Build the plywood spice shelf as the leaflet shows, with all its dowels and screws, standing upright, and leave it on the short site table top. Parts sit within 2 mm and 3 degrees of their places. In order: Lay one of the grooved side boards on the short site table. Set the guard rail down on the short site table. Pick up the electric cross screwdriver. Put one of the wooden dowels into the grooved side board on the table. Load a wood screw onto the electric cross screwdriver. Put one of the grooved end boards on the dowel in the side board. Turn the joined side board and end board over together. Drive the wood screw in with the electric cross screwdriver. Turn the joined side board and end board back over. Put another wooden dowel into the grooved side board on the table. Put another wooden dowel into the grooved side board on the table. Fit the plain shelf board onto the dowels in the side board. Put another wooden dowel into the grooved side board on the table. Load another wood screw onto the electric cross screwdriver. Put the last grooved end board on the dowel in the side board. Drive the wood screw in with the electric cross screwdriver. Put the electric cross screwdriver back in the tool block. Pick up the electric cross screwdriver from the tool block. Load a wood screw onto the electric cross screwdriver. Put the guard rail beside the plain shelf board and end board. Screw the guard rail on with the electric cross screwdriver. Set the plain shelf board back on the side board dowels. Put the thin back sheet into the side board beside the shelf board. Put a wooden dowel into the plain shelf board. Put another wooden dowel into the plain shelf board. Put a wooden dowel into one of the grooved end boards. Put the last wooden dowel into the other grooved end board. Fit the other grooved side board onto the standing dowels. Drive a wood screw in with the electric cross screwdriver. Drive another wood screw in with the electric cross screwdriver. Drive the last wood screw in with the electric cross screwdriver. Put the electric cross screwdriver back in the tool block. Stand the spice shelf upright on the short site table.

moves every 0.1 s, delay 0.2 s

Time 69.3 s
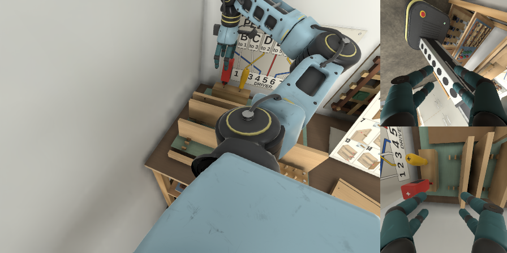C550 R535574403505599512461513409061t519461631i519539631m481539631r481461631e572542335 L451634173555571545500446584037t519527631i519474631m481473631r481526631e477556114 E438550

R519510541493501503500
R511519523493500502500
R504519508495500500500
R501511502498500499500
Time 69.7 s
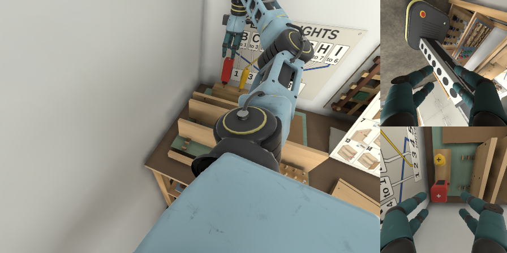C550 R544573420500600505460505408061t519461631i519539631m481539631r481461631e555546347 L451634173555571545500446584037t519527631i519474631m481473631r481526631e477556114 E438550

hold
hold
R500499500
hold
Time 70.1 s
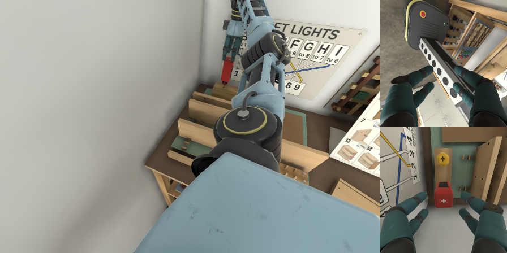C550 R545579422499600500460500408061t519461631i519539631m481539631r481461631e549548350 L451634173555571545500447584037t519527631i519474631m481473631r481526631e477556114 E438550

hold
hold
R500504499
R500510499
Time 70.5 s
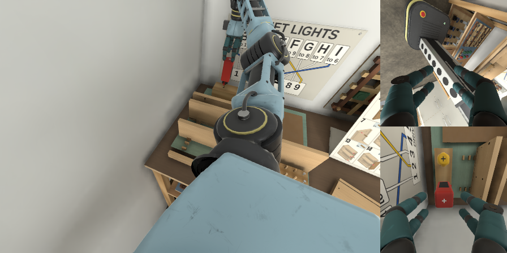C550 R545579423500600500460500408061t519461631i519539631m481539631r481461631e548548350 L451634173555571544500447584037t519527631i519474631m481473631r481526631e477556114 E438550

R500519499
R500525499
R500529499
R500530499500500500500
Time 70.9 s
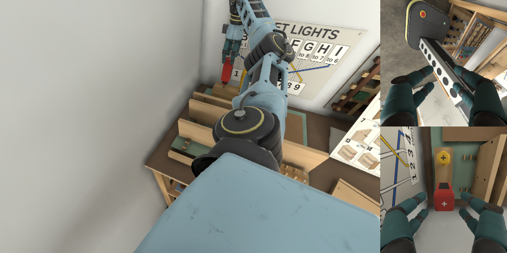C550 R545582423500600500460500408061t519461631i519539631m481539631r481461631e550548349 L451634173555571544500446584037t519527631i519474631m481473631r481526631e477556114 E438550

R500531499
R500530499
R500525499
R501519499
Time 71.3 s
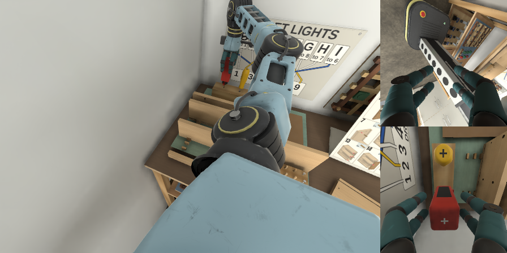C550 R544594423501600500460500408061t519461631i519539631m481539631r481461631e554547348 L451634173555571544500446584037t519527631i519474631m481473631r481526631e477556114 E438550

R500510499
R500504499
hold
Rt500505500i500495500m500495500r500505500
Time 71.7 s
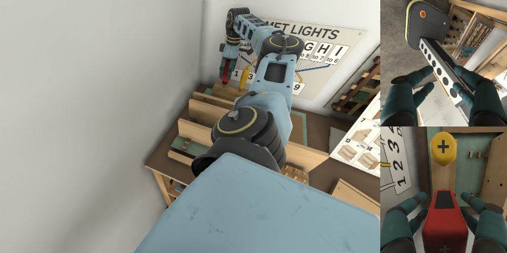C550 R545600423500600500460500408061t519461631i519539631m481539631r481461631e555547347 L451634173555571544500446584037t519527631i519474631m481473631r481526631e477556114 E438550

hold
Rt500505500i500495500m500495500r500505500
Rt500505500i500495500m500495500r500505500
Rt500505500i500495500m500495500r500505500
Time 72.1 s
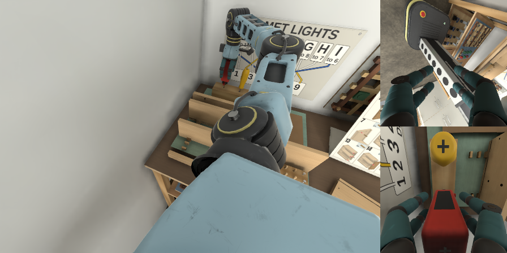C550 R545601423500600500460500408054t519465631i519535631m481535631r481465631e555547347 L451634173555571544500446584037t519527631i519474631m481473631r481526631e477556114 E438550

Rt500505500i500495500m500495500r500505500
Rt500505500i500495500m500495500r500505500
Rt500505500i500495500m500495500r500505500
Rt500505500i500495500m500495500r500505500
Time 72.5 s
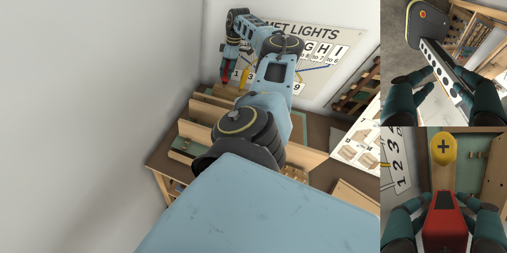C550 R545600423500600500460500408043t519471631i519530631m481530631r481470631e555547347 L451634173555571544500446584037t519527631i519474631m481473631r481526631e477556114 E438550

Rt499500500i500499500m500499500r500505500
Rt500508498i500488497m500488497r500512497
Rt500525490i500463483m500463483r500536483
Rt500538479i500447463m500447463r500552463
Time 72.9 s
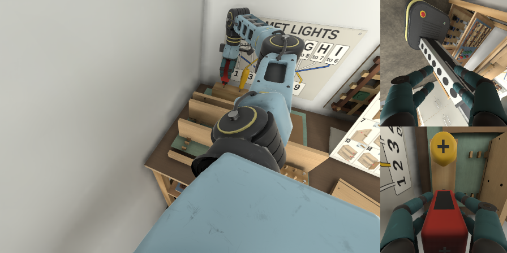C550 R545600423500600500460500408039t519473631i519528631m481528631r481473631e555547347 L451634173555571544500446584037t519527631i519474631m481473631r481526631e477556114 E438550

Rt500540475i500445456m500444456r500554456
Rt499538477i500446457
Rt499533483i500450466m500448464r500550465
Rt499527488i500456474m500453472r500545473
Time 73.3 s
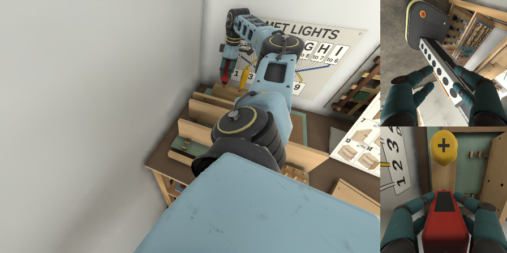C550 R545601423500600500460500408031t519478629i519525630m481526630r481476630e555547347 L451634173555571544500447585037t519527631i519474631m481473631r481526631e477556113 E438550

Rt499526489i500457476m500455474r500543475
hold
hold
hold
